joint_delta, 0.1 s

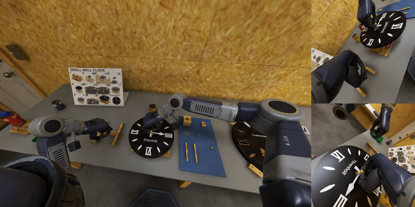R joints 17 87 -99 87 113 -50 -43, 406 81 127, -1 2 -100, -21 98 2, 2, tips 18 34 107, 19 58 108, 7 45 69, -10 42 62, -22 41 55. L joints 87 24 -46 126 61 -113 -36, 331 303 143, 0 0 -100, -82 57 0, 0, tips 17 -40 106, 19 -51 108, 7 -44 68, -10 -41 60, -22 -40 55. Torso joints 650. Base. Camera 115 13 634, 70 10 -70, 15 -99 0

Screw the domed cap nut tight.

R501500499503499501501502t502498499i498504499m500500499r500500500l500500500 L500500500501500500500501t501498500i500503499m500500500r500500500l501500499 B500500500
